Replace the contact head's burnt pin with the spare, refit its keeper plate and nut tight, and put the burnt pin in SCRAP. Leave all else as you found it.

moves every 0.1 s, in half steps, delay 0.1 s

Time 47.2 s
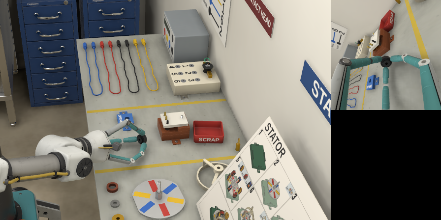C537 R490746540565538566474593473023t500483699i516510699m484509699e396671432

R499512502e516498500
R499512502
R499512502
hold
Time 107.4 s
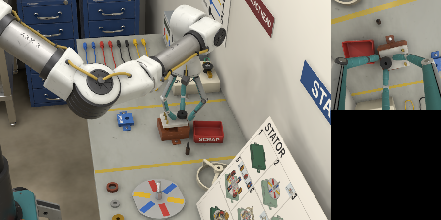C537 R519738560500600500410500544037t500475699i522513699m478513699e466668489

R498496501500352500500
R498496501500354500500
R498496501500354500500
R498498501500354500500
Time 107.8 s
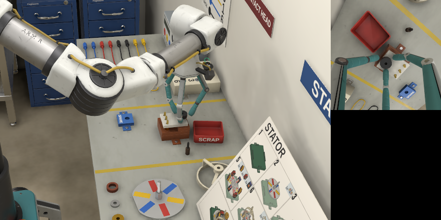C537 R519738560500600500409500459037t500475699i522513699m478513699e468664487

R498498501500354500500
R496498501500354500500
R498496501500352500500
R498498501500352500500
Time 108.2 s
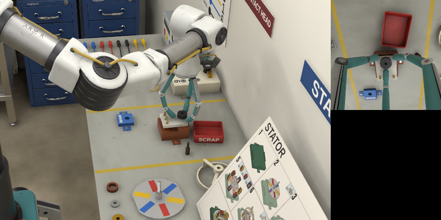C537 R519738560500600500462500408037t500475699i522513699m478513699e469660486

R498498501500352500500
R498498501500354500500
R498496499500354500500
R498496501500354500500
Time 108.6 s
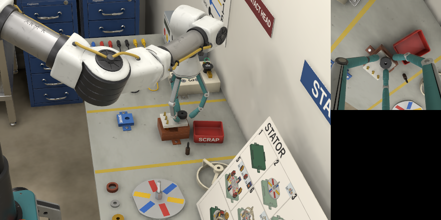C537 R519738560500600499547499412037t500475699i522513699m478513699e471656486

R498496501500354500500e503490497
R498498501500354500500
R498498501500352500500t500504500i496498500m504498500
R498496501500354500500
